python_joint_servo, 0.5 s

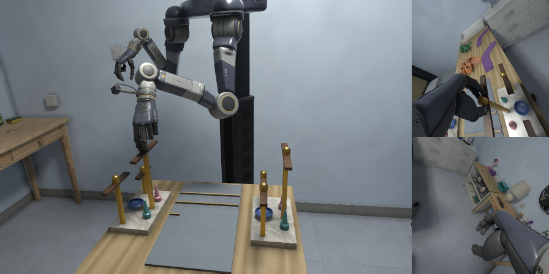R joints 86 31 -46 135 48 -113 -2, 331 -330 393, 0 0 -100, 100 0 0, 30, tips 15 24 125, 24 70 126, 7 69 125, -10 40 66, -21 39 59. L joints 39 30 -49 95 -12 -101 65, 507 316 264, 0 0 -100, -51 -86 0, 21, tips 15 -29 125, 24 -66 126, 6 -64 126, -10 -41 66, -21 -39 60. Torso joints 740. Base. Camera 802 1185 605, -49 -80 -34, -84 54 -5
right.servo_j([1.497, 0.536, -0.794, 2.362, 0.832, -1.969, -0.027])
right.gripper.move(0.030)
right.move_thumb(0.015, 0.024, 0.125)
right.move_index(0.024, 0.070, 0.126)
right.move_middle(0.007, 0.069, 0.125)
right.move_ring(-0.010, 0.040, 0.066)
right.move_little(-0.021, 0.039, 0.059)
left.servo_j([0.673, 0.529, -0.852, 1.651, -0.211, -1.757, 1.133])
left.gripper.move(0.021)
left.move_thumb(0.015, -0.029, 0.125)
left.move_index(0.024, -0.066, 0.126)
left.move_middle(0.006, -0.064, 0.126)
left.move_ring(-0.010, -0.041, 0.066)
left.move_little(-0.021, -0.039, 0.060)
torso.move(0.740)
base.move(0.000, 0.000, 0.000)

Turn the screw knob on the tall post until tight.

right.servo_j([1.497, 0.539, -0.792, 2.364, 0.835, -1.971, -0.024])
right.move_index(0.023, 0.070, 0.126)
right.move_middle(0.006, 0.069, 0.125)
right.move_little(-0.022, 0.039, 0.060)
left.servo_j([0.774, 0.500, -0.907, 1.705, -0.149, -1.658, 0.968])
left.gripper.move(0.002)
left.move_thumb(0.015, -0.036, 0.123)
left.move_index(0.023, -0.059, 0.125)
left.move_middle(0.006, -0.058, 0.124)
left.move_little(-0.021, -0.039, 0.059)
